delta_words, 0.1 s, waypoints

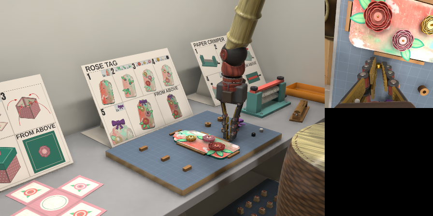R 222 540 1218, 0 100 0, -87 0 50, 12. Camera 582, 0 34 94, 100 1 0

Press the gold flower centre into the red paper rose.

R up 12 cw 1 close 12
